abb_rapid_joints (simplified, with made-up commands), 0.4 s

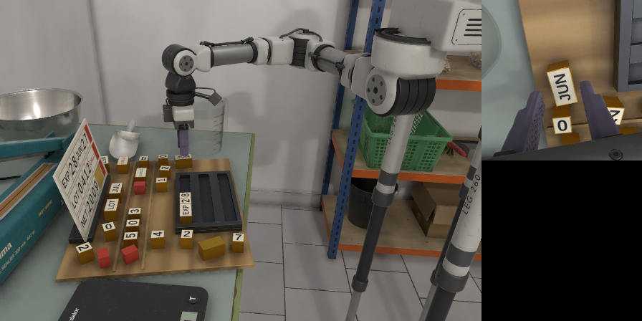R joints 80 89 -89 107 90 -91 21, 672 -217 66, 0 1 -100, -11 99 1, 38. Torso joints 652. Base. Camera 669 707 521, -14 -87 -47, -99 14 3
MoveAbsJ [80.3,89.5,-89.3,107.1,90.1,-90.7,20.6], v10, fine, tool0;
g_MoveTo 37.8;
Set_torso [652.2];
Set_base [0.0,0.0,0.0];

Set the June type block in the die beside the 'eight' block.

MoveAbsJ [80.5,87.8,-92.1,107.3,87.7,-88.1,20.2], v80, fine, tool0;
g_MoveTo 13.8;
